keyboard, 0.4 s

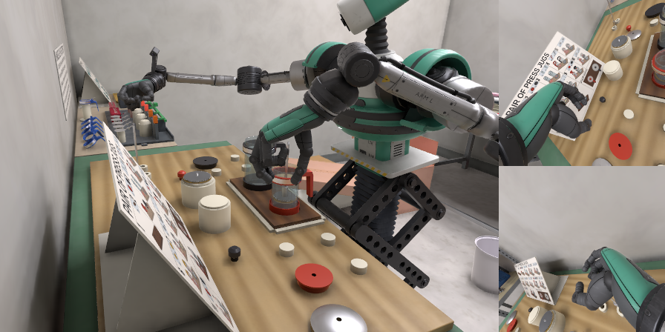R -335 217 1096, 40 32 -86, -91 1 -42, 13, tips 18 27 107, 17 67 108, 6 43 74, -10 40 66, -21 39 59. L 60 242 581, 0 100 0, 96 0 -29, 30, tips 15 -24 124, 24 -69 125, 6 -69 125, -10 -40 66, -21 -39 60. Base. Camera 466, 0 36 93, 100 -1 0

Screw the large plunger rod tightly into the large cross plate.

R> a22 f57 w16 k1 e13
